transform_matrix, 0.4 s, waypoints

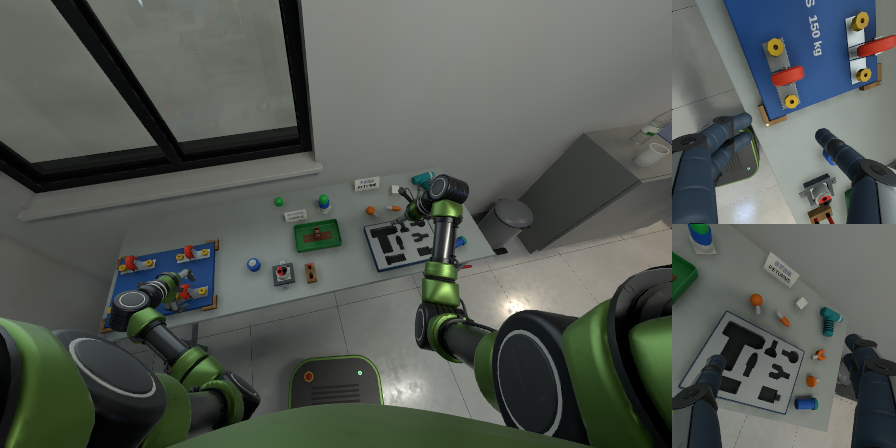R 620 -295 270, 63 -7 -78, 53 -70 48, 126, tips 0 -75 146, 12 74 147, -12 74 147. L 402 482 150, 20 3 -98, 95 -24 19, 70, tips 0 44 146, 12 -43 147, -12 -43 146. Base. Camera 103 -4 988, 54 -3 -84, -6 -100 0
right matrix: 0.576 0.527 0.625 0.620 0.712 -0.699 -0.067 -0.295 0.402 0.483 -0.778 0.270; gripper: 0.126; thumb: 0.000 -0.075 0.146; index: 0.012 0.074 0.147; middle: -0.012 0.074 0.147
left matrix: 0.224 0.953 0.204 0.402 0.971 -0.236 0.033 0.482 0.079 0.190 -0.979 0.150; gripper: 0.070; thumb: 0.000 0.044 0.146; index: 0.012 -0.043 0.147; middle: -0.012 -0.043 0.146
base: 0.000 0.000 0.000

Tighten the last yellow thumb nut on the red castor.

right matrix: 0.576 0.527 0.624 0.620 0.712 -0.699 -0.067 -0.295 0.401 0.483 -0.778 0.270
left matrix: 0.209 0.918 0.337 0.375 0.969 -0.240 0.052 0.477 0.129 0.315 -0.940 0.173; middle: -0.012 -0.044 0.147
